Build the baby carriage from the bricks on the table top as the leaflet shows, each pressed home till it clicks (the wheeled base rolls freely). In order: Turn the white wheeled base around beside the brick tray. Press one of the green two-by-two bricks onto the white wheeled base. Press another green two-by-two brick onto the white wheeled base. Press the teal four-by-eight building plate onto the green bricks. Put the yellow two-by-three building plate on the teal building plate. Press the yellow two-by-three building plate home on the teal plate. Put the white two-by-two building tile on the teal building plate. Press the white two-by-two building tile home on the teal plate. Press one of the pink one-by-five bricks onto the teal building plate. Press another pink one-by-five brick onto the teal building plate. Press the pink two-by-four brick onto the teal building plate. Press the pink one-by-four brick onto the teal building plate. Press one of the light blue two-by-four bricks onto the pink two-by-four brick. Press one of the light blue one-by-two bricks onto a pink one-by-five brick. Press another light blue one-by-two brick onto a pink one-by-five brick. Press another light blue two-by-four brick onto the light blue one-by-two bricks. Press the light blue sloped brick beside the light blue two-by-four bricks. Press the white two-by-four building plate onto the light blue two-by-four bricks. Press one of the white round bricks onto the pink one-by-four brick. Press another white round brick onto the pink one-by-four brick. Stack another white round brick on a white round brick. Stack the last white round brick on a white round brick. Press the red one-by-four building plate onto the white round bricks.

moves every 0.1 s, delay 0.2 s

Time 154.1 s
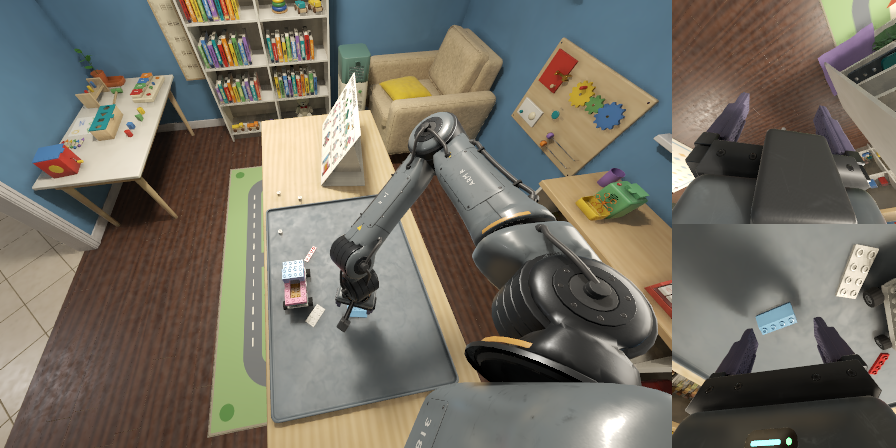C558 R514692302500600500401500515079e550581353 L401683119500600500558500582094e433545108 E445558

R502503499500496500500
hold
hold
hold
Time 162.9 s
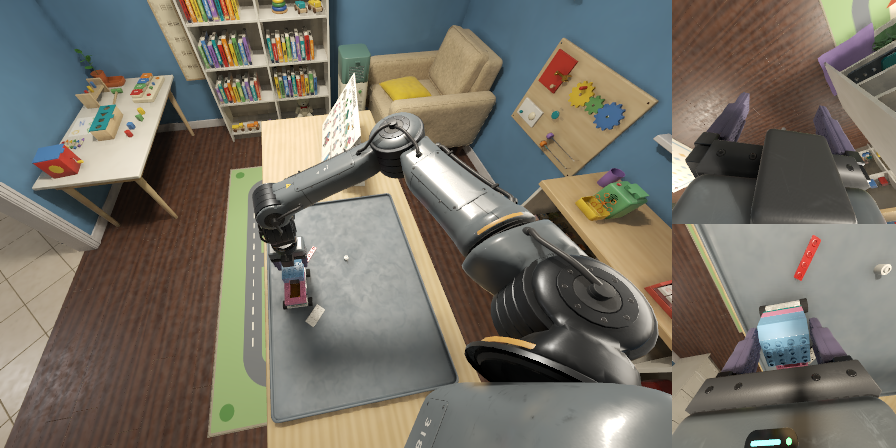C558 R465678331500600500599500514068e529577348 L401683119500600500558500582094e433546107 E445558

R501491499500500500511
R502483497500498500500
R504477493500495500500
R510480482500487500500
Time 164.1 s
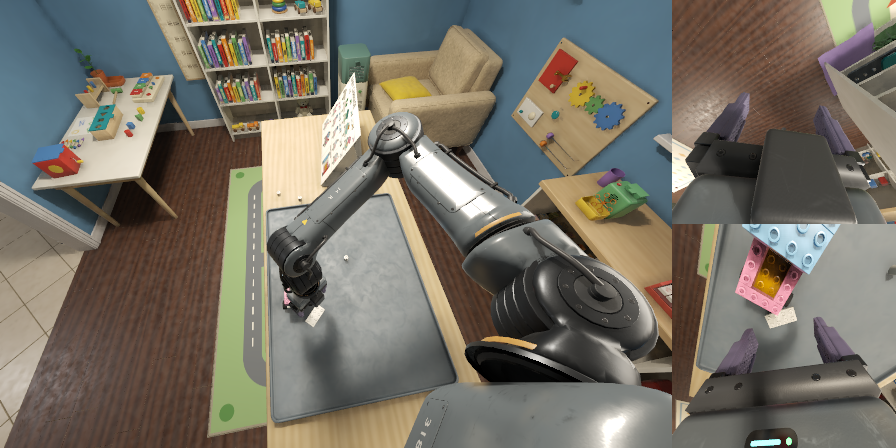C558 R482682300500600500561500579079e527579348 L401683119500600500558500582094e433545108 E445558

R501523498500498500500
R500515500
R500508500e498501499
hold
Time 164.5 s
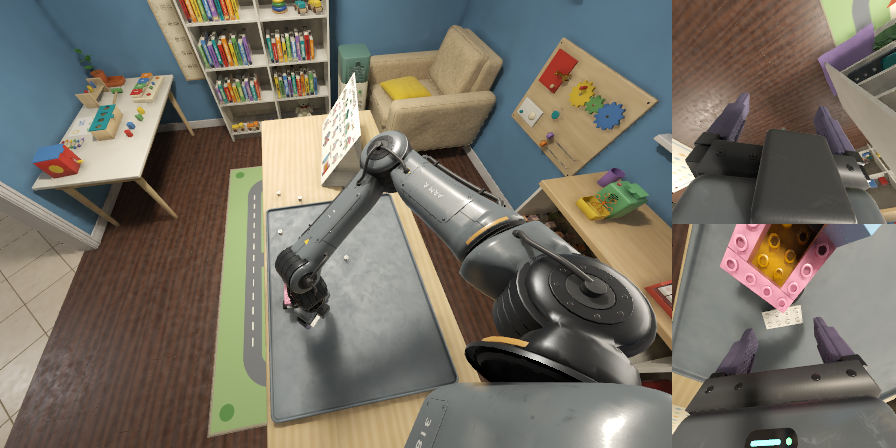C558 R483692298500600500556500583079e526586346 L401683119500600500558500582094e433545108 E445558

hold
hold
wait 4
R500508499
R500516498500499500500
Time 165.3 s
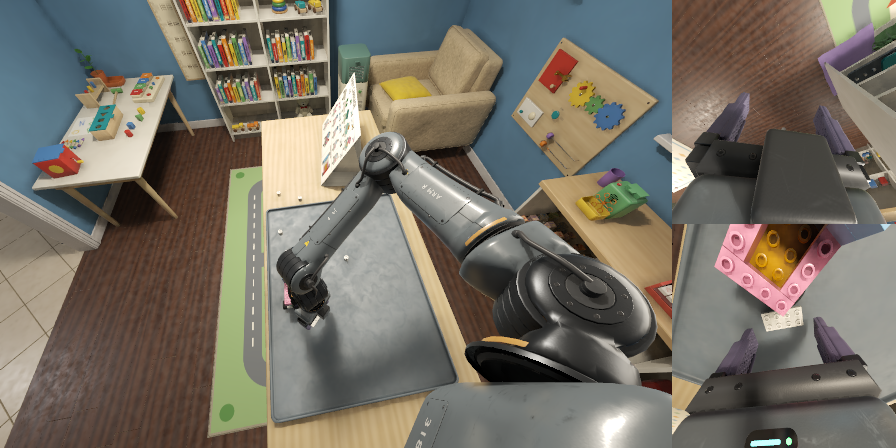C558 R483693298500600500556500583079e525585345 L401683119500600500558500582094e433546108 E445558

R501520498
R500520500500500500460
R500514500500500500460
R500507500500500500460
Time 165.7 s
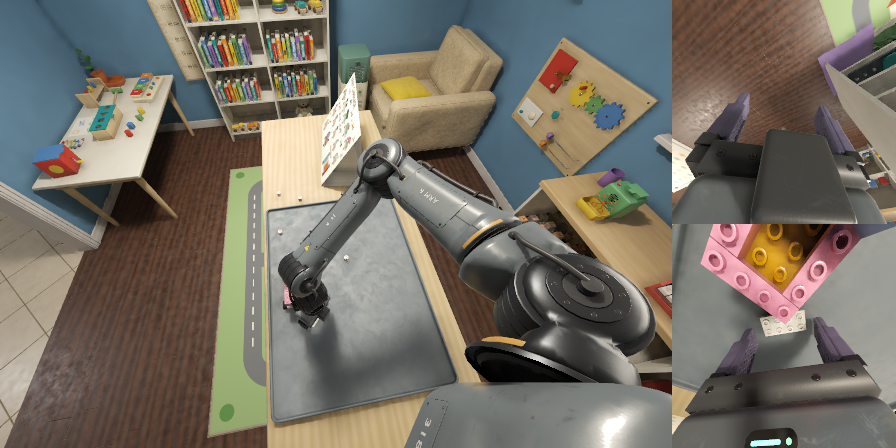C558 R483700298500600500555500583079e524590344 L401683119500600500558500582094e433545108 E445558

hold
R500500500500500500460
R500500500500500500490
R500500500500500500490
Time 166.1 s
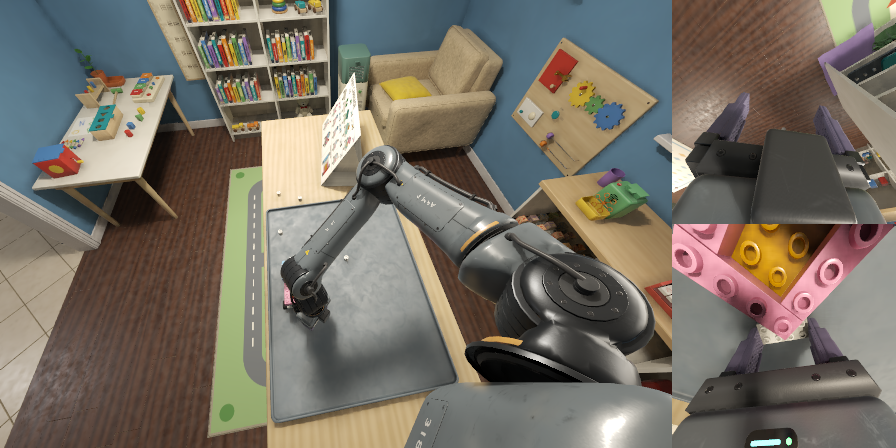C558 R483703298500600500556500583063e524591343 L401683119500600500558500582094e433546108 E445558

R500500500500500500490
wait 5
R500497500
R500493500
R500483500
R500472500
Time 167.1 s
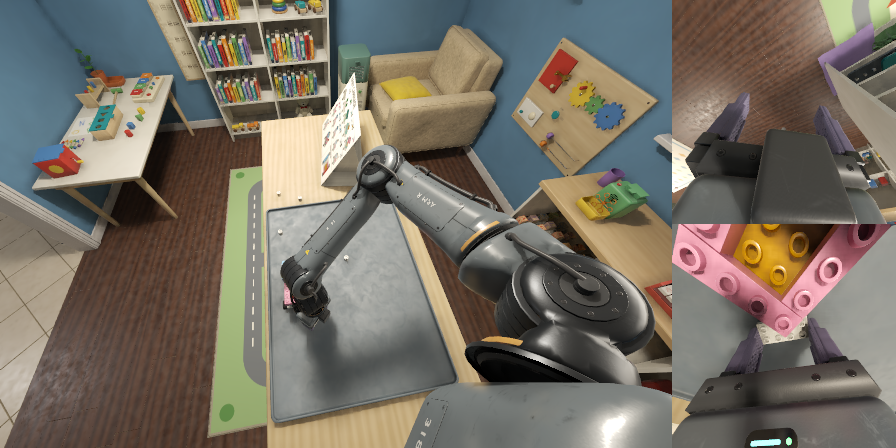C558 R483701298500600500555500583063e524590344 L401683119500600500558500582094e433545108 E445558

R500463501
R499458502500501500500
R496456506500505500500e504473507
R492458511500511499500e504472507
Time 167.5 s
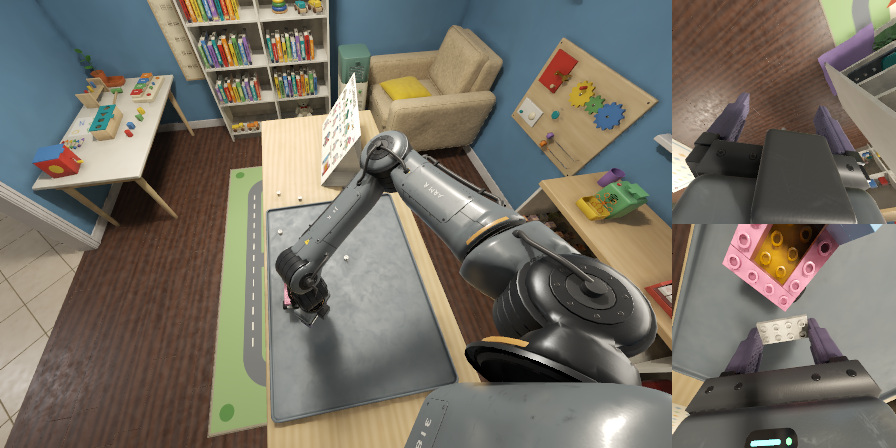C558 R483686298499600500556500583063e527582347 L401683119500600500558500582094e433546108 E445558

R486466520500521499500e505478505
R480476528500529499500
R476487533500533500500
R476495534500534500500
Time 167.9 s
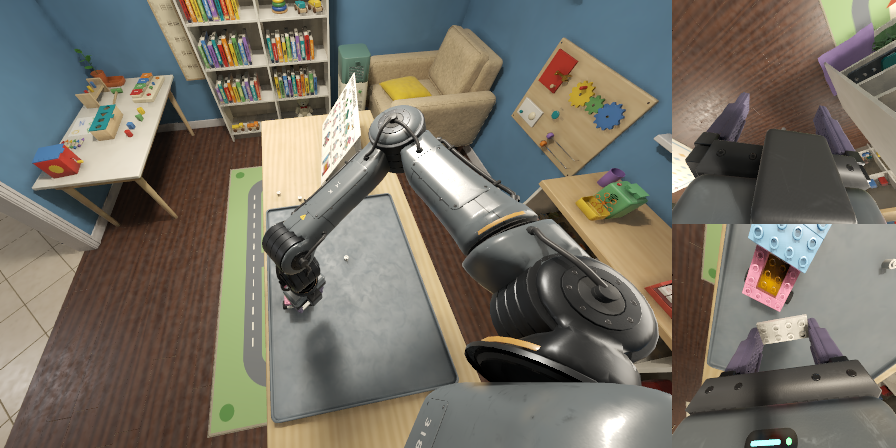C558 R477671306500600500578500562063e529572349 L401683119500600500558500582094e433545108 E445558

R479500531500530500500
R482503525500525500500
R488505516500516500500
R494505508501508501500
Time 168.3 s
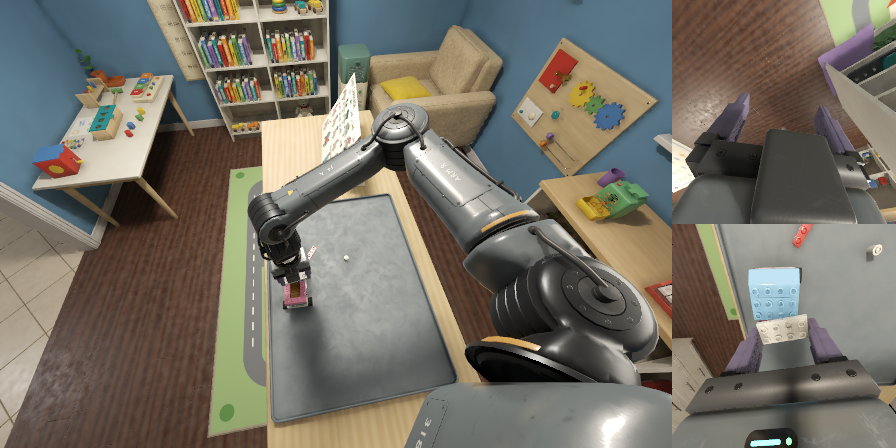C558 R468670320500600500598500521063e529573349 L401683119500600500558500582094e433546107 E445558

hold
hold
R500501500
hold
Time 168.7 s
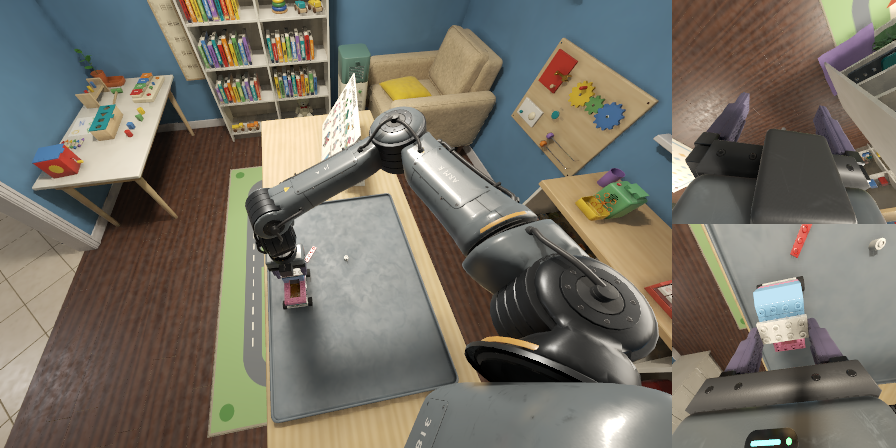C558 R466671322500600500599500514063e528574349 L401683119500600500558500582094e433546108 E445558

hold
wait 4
R500501500499501500500
R500502501
R500502501
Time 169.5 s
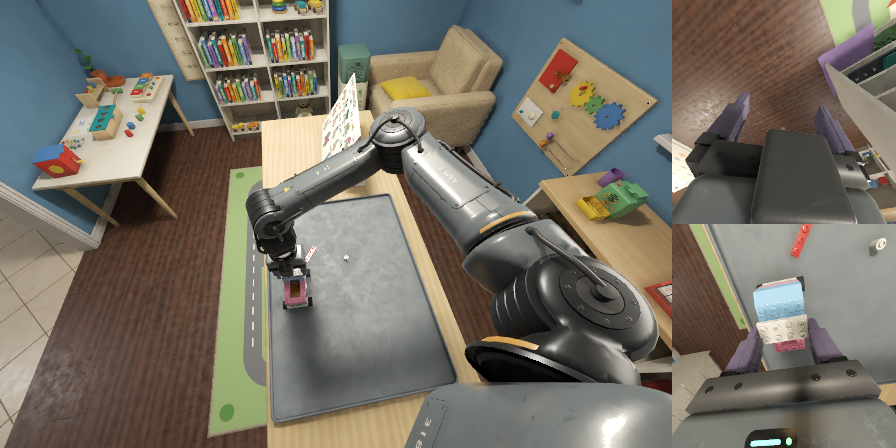C558 R466672322500600500599500513063e528574349 L401683119500600500558500582094e433546108 E445558

R500502500
R500503500
R500504500
R501505500
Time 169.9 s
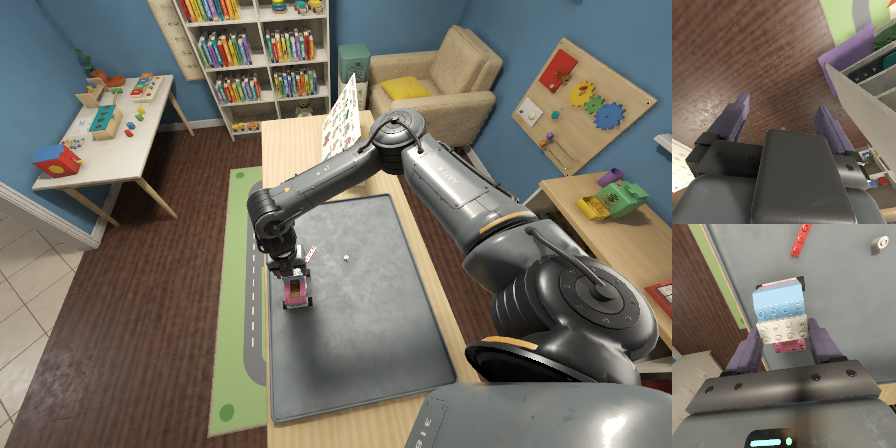C558 R466673322500600500599500513063e528575349 L401683119500600500558500582094e433546107 E445558

R502506499500500499500
R502507499
hold
hold
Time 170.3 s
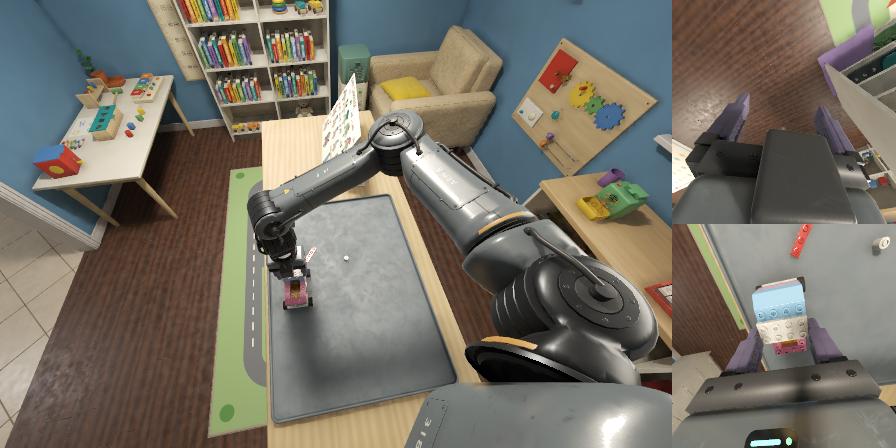C558 R466674322500600500599500513063e528576348 L401683119500600500558500582094e433546107 E445558

R503509498
R504512497
R505513497
R505512498
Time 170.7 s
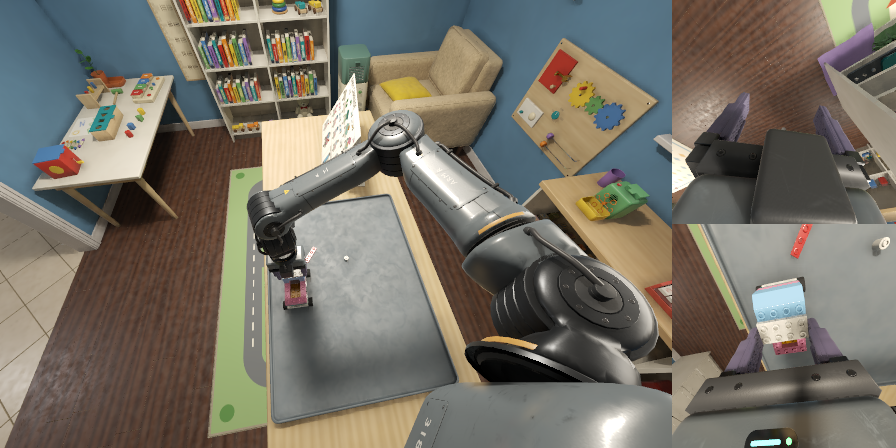C557 R466674322500600500599500513063e528576348 L401683119500600500558500582094e433546107 E445558

R505513498499500499500
hold
hold
hold
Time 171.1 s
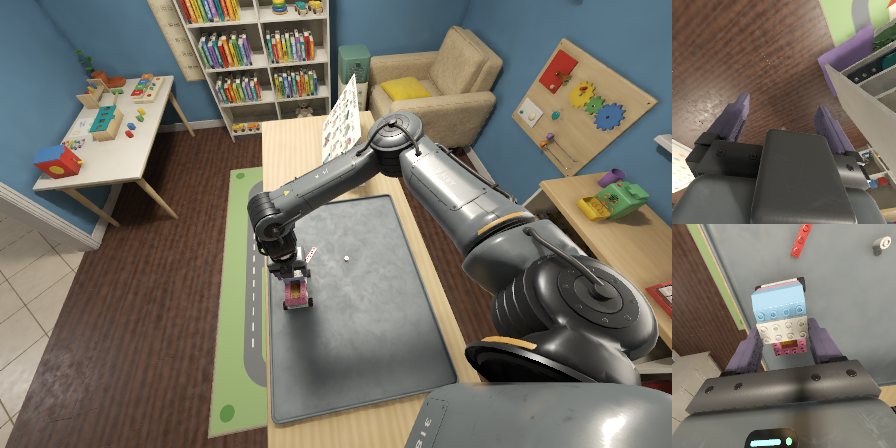C557 R465679318500600500599500513063e527580344 L399687115500600500558500582094e431550103 E445558

R503507499500500500510
R501502500500500500506
R500501500
hold
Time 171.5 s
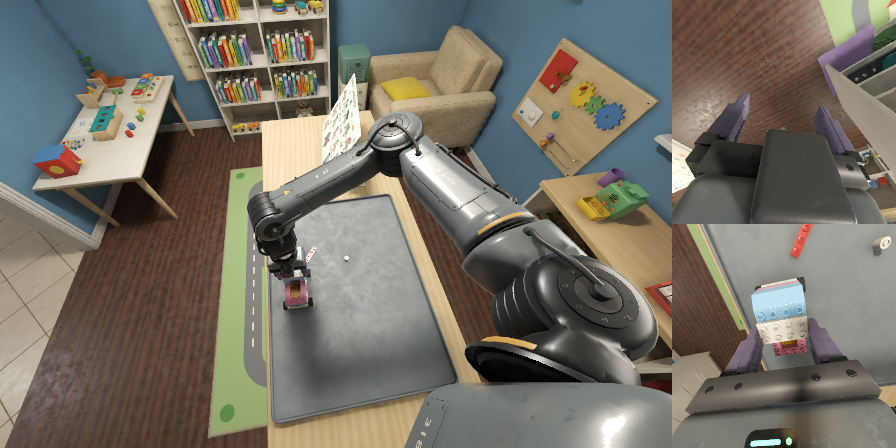C557 R466674322500600500599500513063e528576348 L401683119500600500558500582094e433546107 E445558

hold
hold
hold
hold
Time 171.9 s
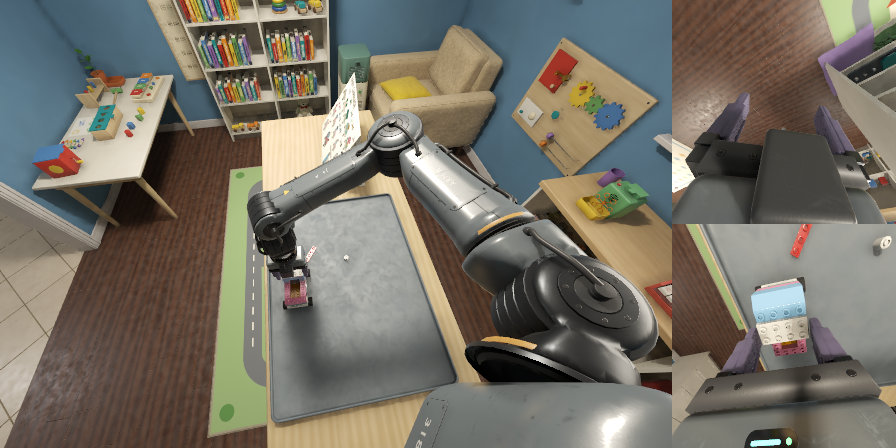C558 R466674322500600500599500513069e528576348 L401683119500600500558500582094e433545108 E445558

hold
R500496500
R501490501e503492502
R506482504500498500500e510487505
R515479509500494500463e519485508
R530487518500489500500
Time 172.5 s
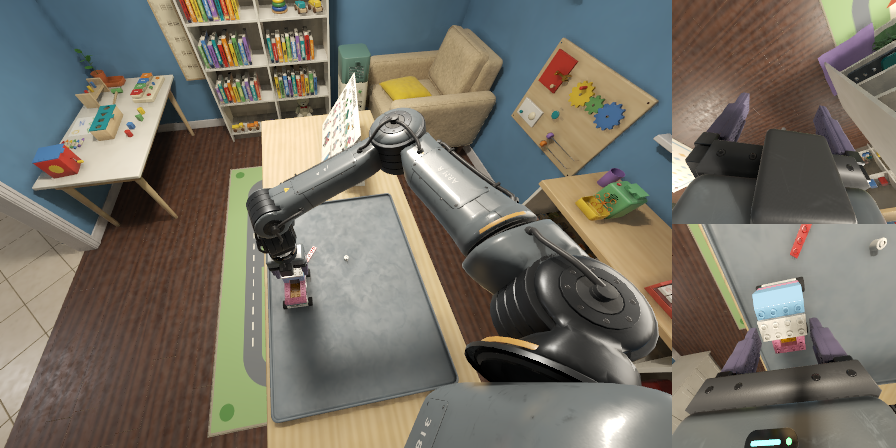C558 R467670323500600500599500514069e530573349 L401683119500600500558500582094e433546108 E445558

R544498525500483500500
R553511530500480500500
R556521532500478500500
R555529531500479500500
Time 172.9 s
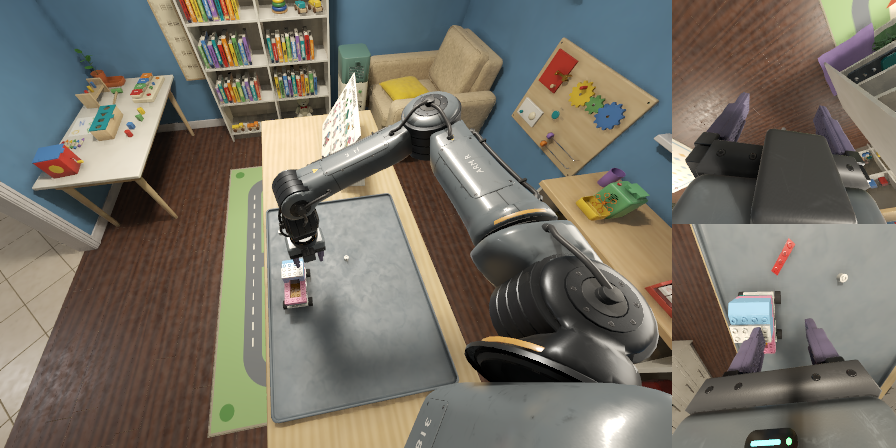C558 R485668333499600500593500537043e549570354 L401683119500600500558500582094e433545108 E445558

R549533528500481500500e542504499
R535535520500486500500e523505498
R519533512500492500500e509511498
R508530505e498512499
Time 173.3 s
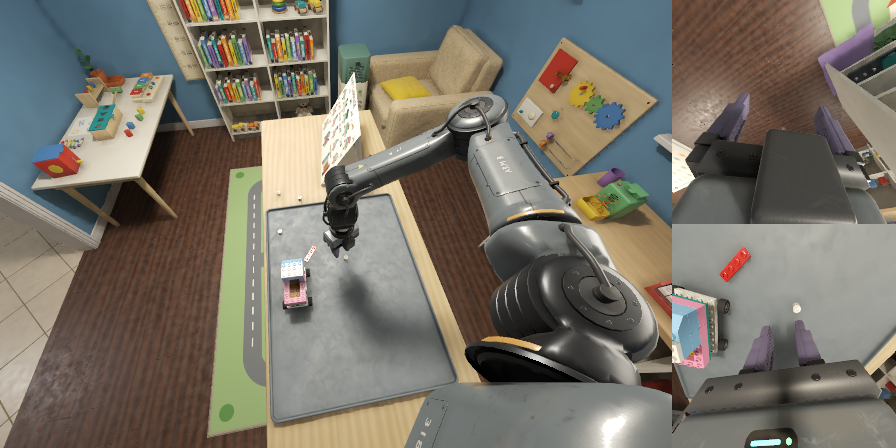C558 R506682345500600500579500561032e567572354 L401683119500600500558500582094e433545108 E445558

R502526501501499500500
R500517501
R500508500
R499502500
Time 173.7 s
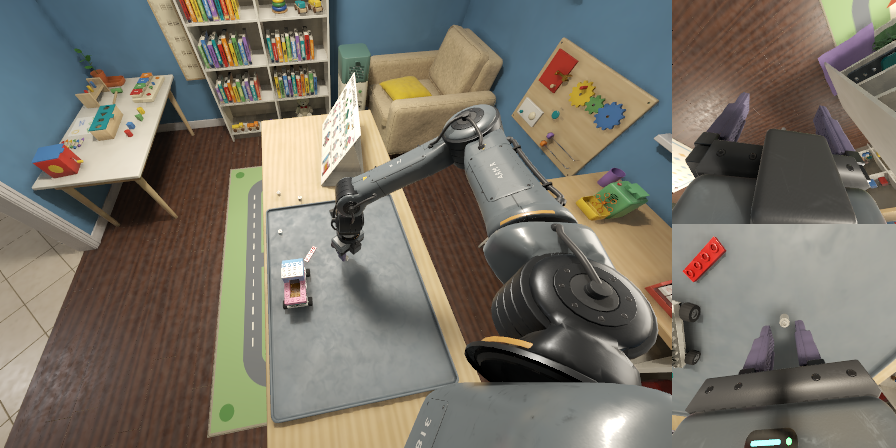C558 R508693346500600500577500564032e565577354 L401683119500600500558500582094e433545108 E445558

hold
R500500500
hold
hold
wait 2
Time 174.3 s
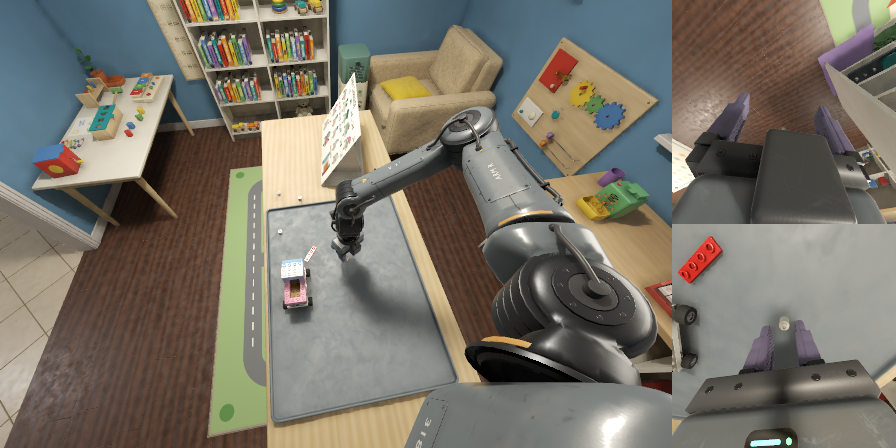C558 R508694347500600500577500564032e565577354 L401683119500600500558500582094e433545108 E445558

R500506500
R500512501
R500516501
R500515501500500500468
R500511500
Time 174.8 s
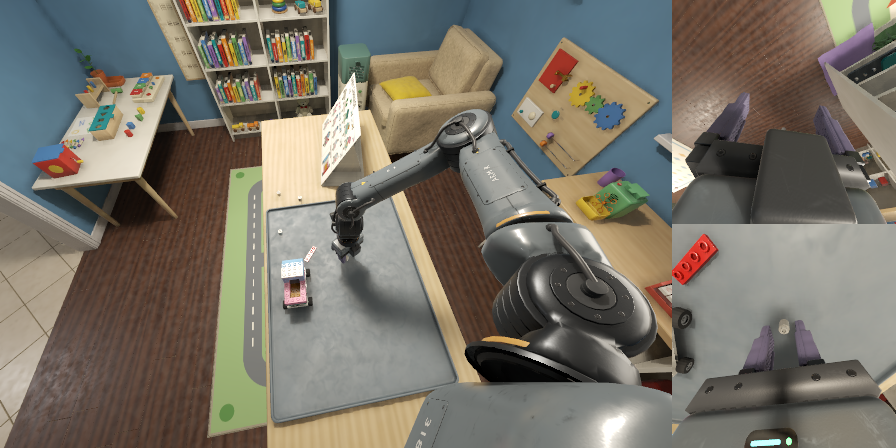C558 R508698347500600500577500564032e563580353 L401683119500600500558500582094e433545108 E445558

R500505500
hold
hold
R500500500
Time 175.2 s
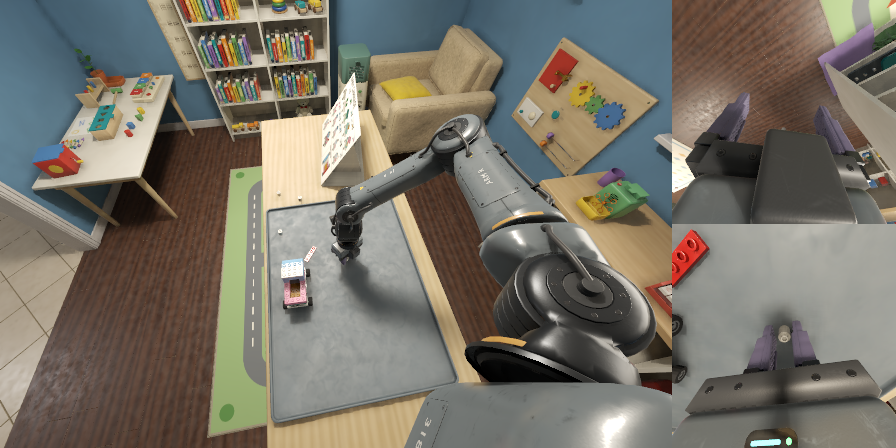C558 R508701347500600500577500564015e562581353 L401683119500600500558500582094e433545108 E445558

hold
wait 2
R498497497
R494493492
R484482481500501500500
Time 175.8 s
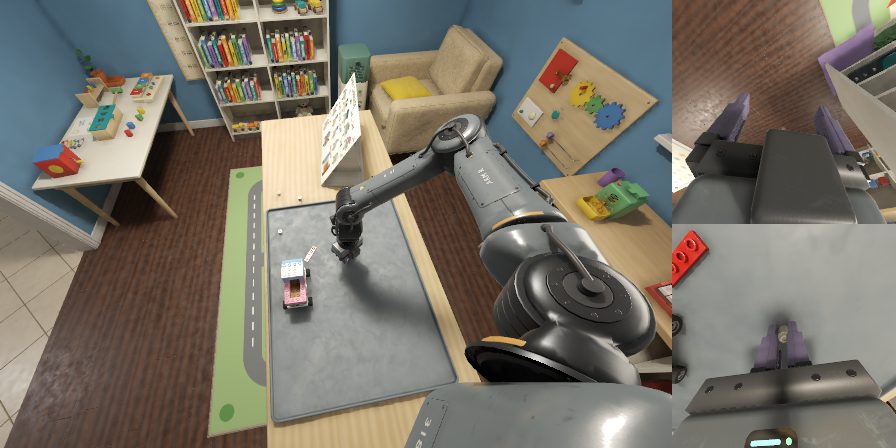C558 R508701346500600500577500564014e562581353 L401683119500600500558500582094e433545108 E445558

R474471469
R465463460500501500500e472489501
R460461453e460489499
R459467451500501500500e453494495
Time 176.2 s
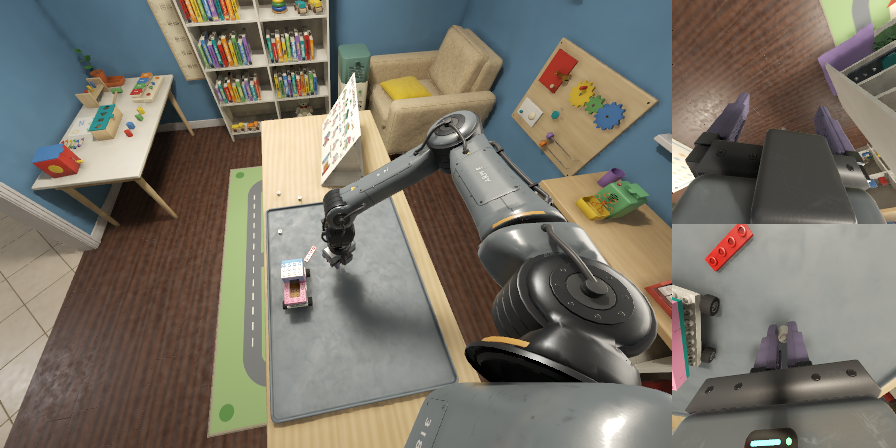C558 R497689334499600500578500563014e555578354 L401683119500600500558500582094e432545108 E445558

R460478452e449498491
R464489457499501499500
R471496464499501499500
R482501477
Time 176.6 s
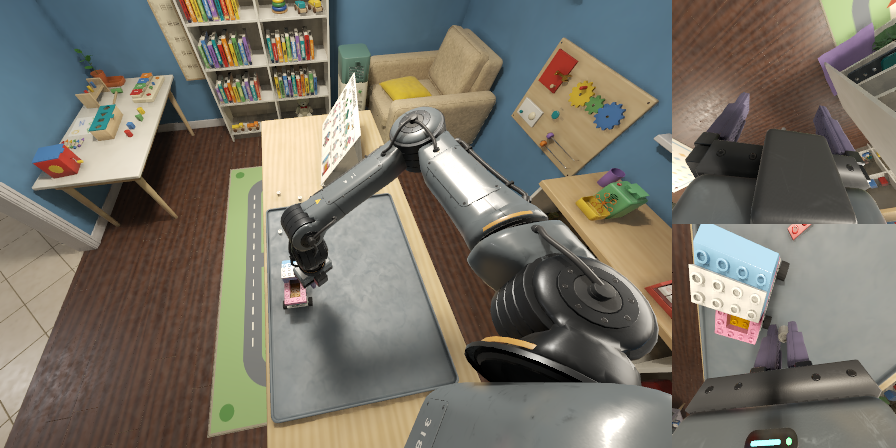C558 R480679313500600500579500562014e534577350 L401683119500600500558500582094e433545108 E445558

R491504489
R497503496
R499500499
hold
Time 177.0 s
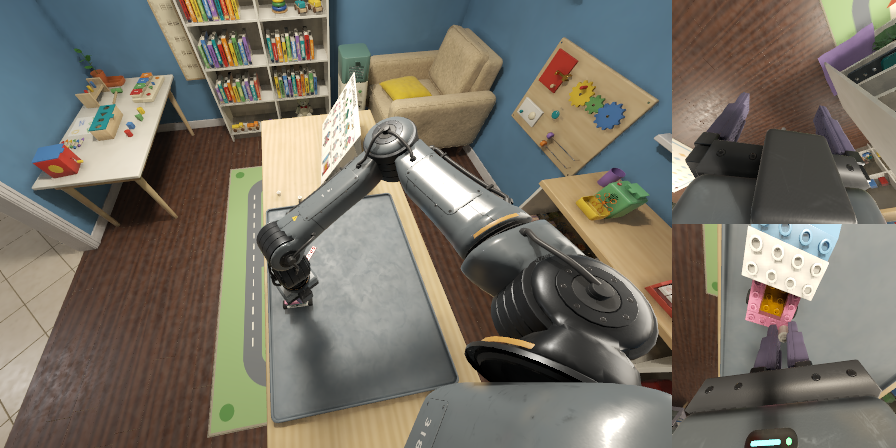C558 R474679307500600500579500561014e526579347 L401683119500600500558500582094e433545108 E445558

hold
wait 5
R500502500
R500503500
R500503500
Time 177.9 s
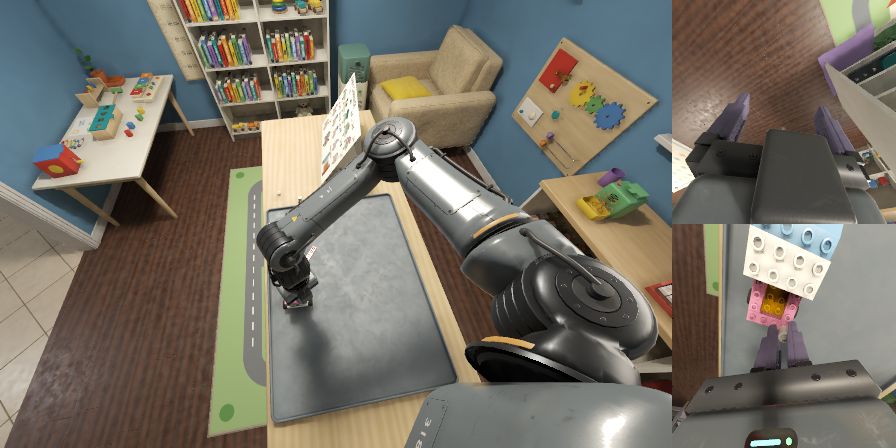C558 R474680307500600500579500561014e526579347 L401683119500600500558500582094e433545108 E445558

R500502500
R500503500
R500503500
R501503500
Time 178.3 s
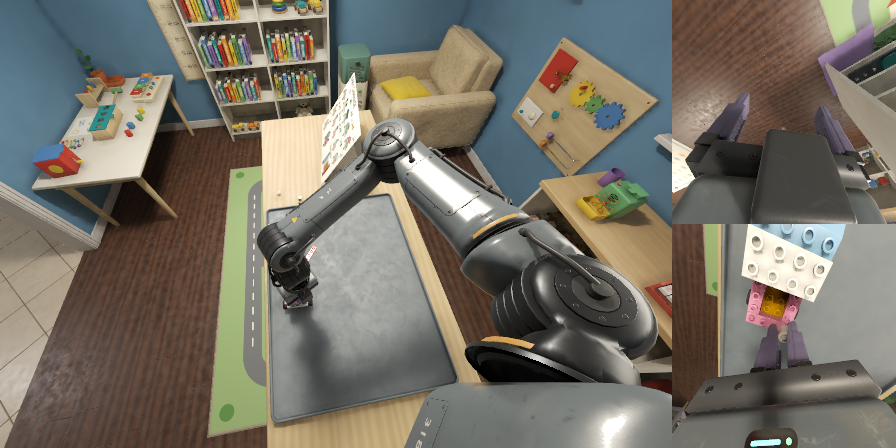C558 R474681307500600500579500561014e526579347 L401683119500600500558500582094e433545108 E445558

R501502500
hold
hold
R501500500
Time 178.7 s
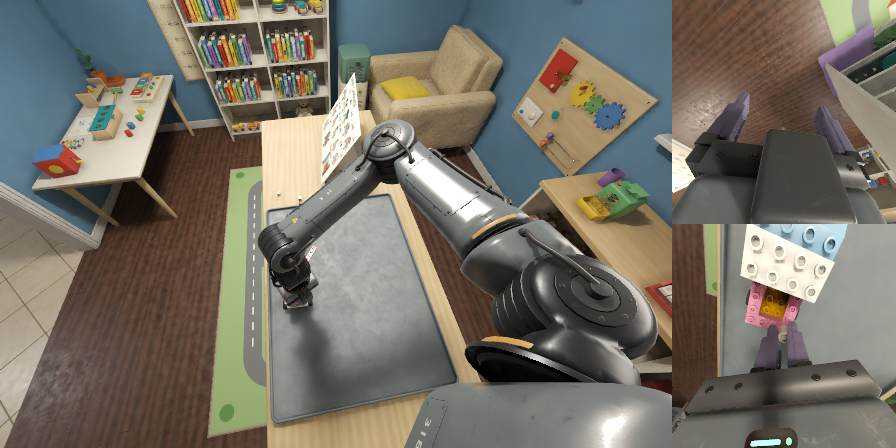C558 R474681307500600500579500561014e526580347 L401683119500600500558500582094e433545108 E445558

R501499500
R500498500
R499497500
hold
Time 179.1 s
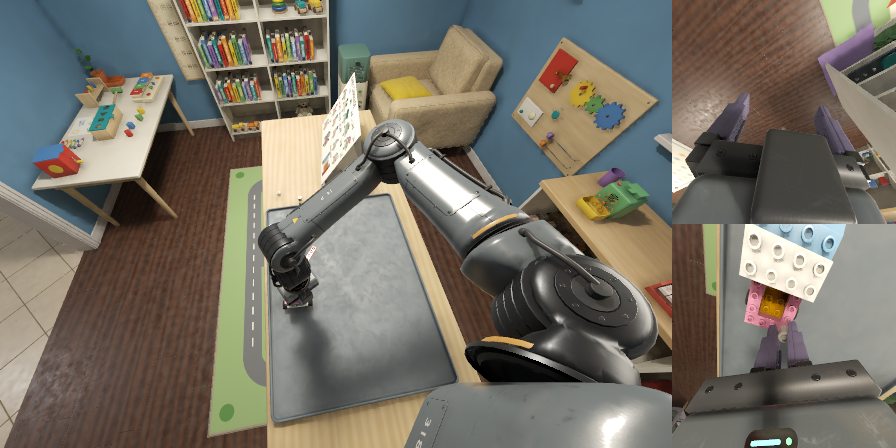C558 R474681307500600500579500561014e526579347 L401683119500600500558500582094e433545108 E445558

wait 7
R500501500
R500502500
R501503500
R501503500
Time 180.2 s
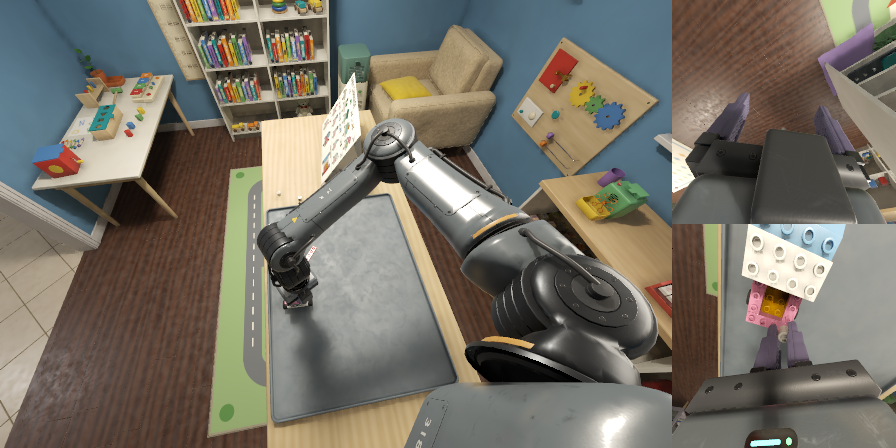C558 R474681307500600500579500561014e526579347 L401683119500600500558500582094e433545108 E445558

R500503500
hold
hold
R500503499
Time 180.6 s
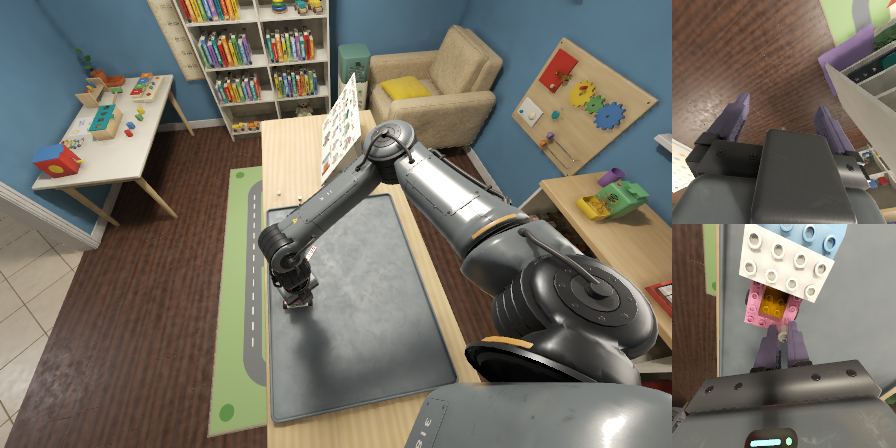C558 R474682307500600500579500561014e526580347 L401683119500600500558500582094e433545108 E445558

R501504499
hold
R500502500
hold
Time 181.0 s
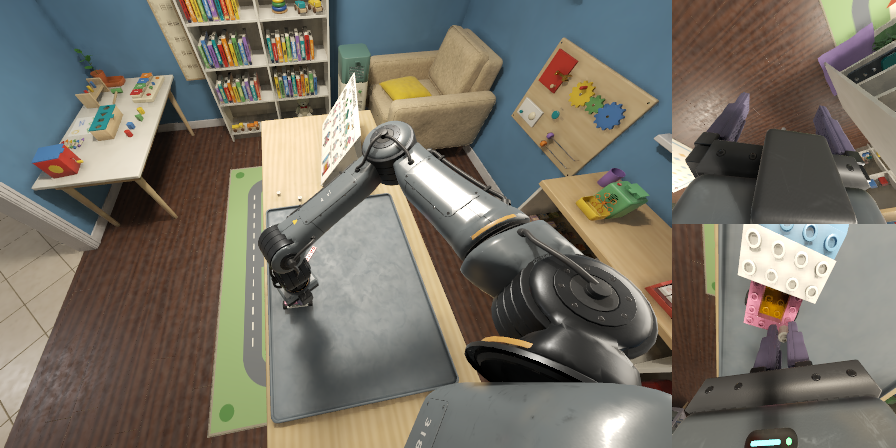C558 R474682306500600500579500561014e526580347 L401683119500600500558500582094e433545108 E445558

hold
R500502500500501500510
R500501500500501500506
R500501500500500500500
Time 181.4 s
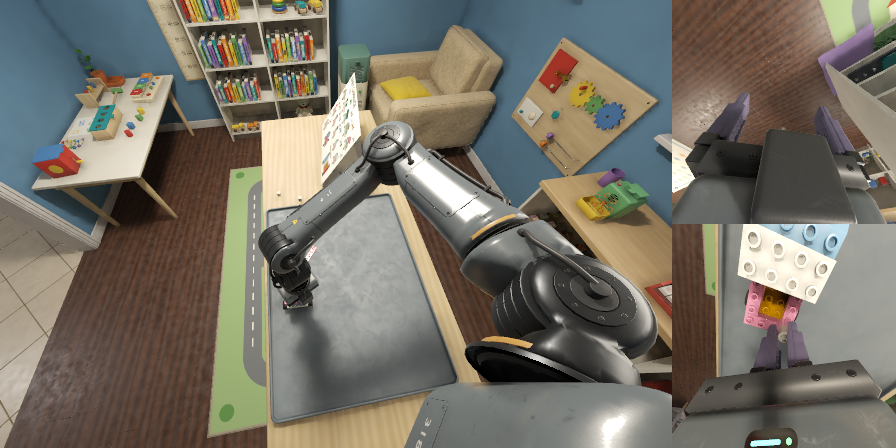C558 R474682306500600500579500561014e526580347 L401683119500600500558500582094e433545108 E445558

hold
hold
hold
hold
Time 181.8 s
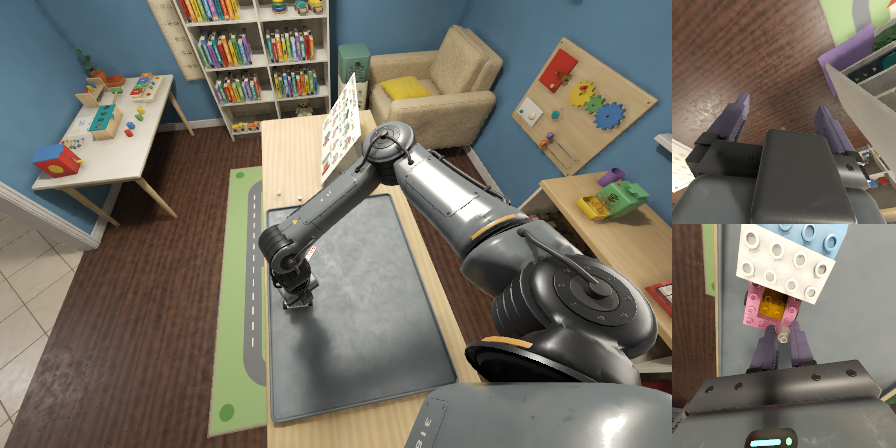C558 R474682306500600500579500561020e526580347 L401683119500600500558500582094e433545108 E445558

R500496500
R500491500
R501480504500498500500
R502471510500496500500
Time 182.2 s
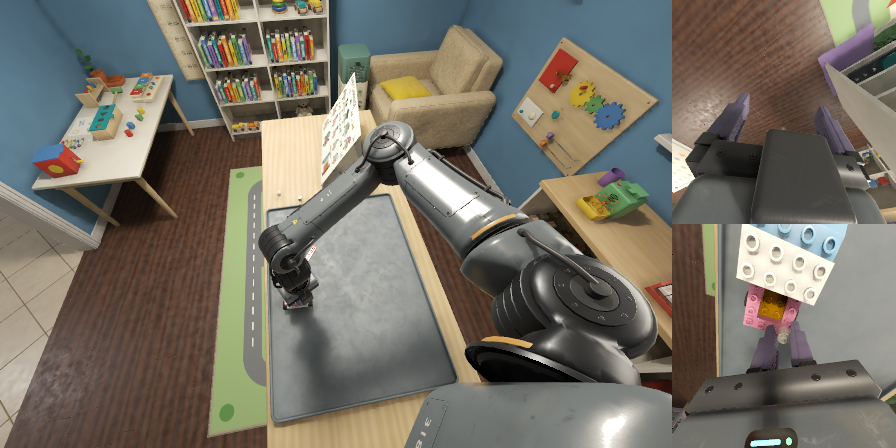C558 R475681306500600500579500561020e526579347 L401683119500600500558500582094e433545108 E445558

R506468526500490500500e520476510
R510472541500483500500e530475512
R513486554500478500500e535483511
R514502561500474500500e533493508
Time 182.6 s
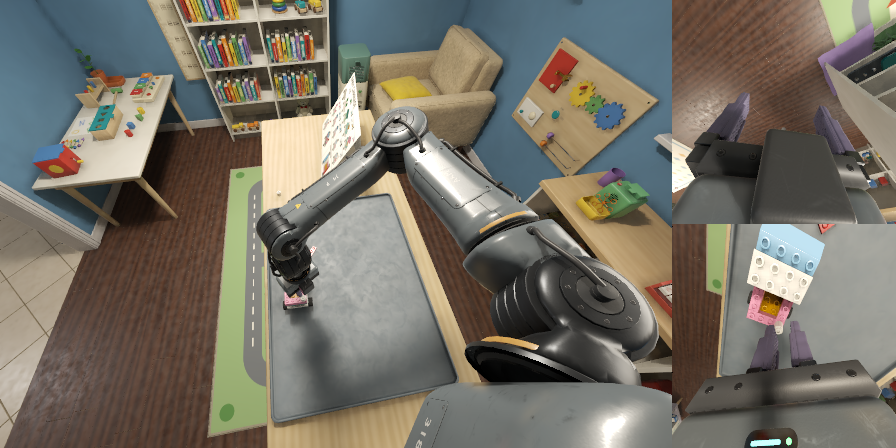C558 R476669315500600500572500570020e535570351 L401683119500600500558500582094e433545108 E445558

R515517564500473500500e527500506
R515527564500473500500e519504503
R515531560500474500500e512507501
R512531554501477500500
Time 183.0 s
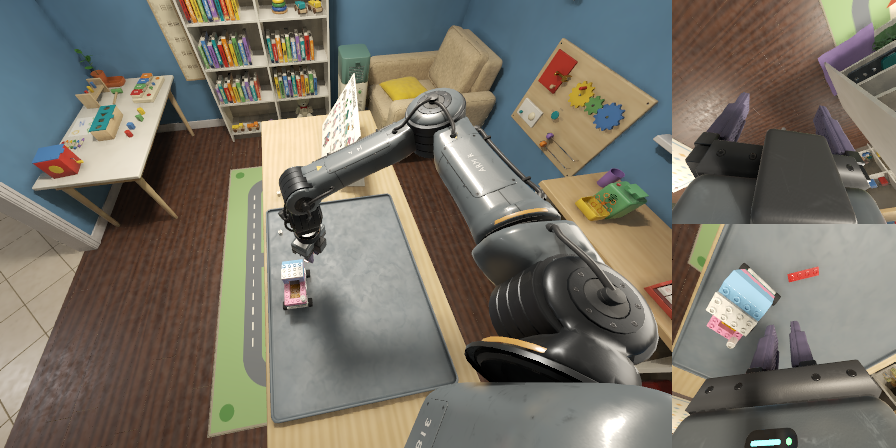C558 R483673342500600500540500592020e547570354 L401684119500600500558500582094e433546108 E445558

R508531538501484500500
R505526522500490501500
R502517509
R500508502
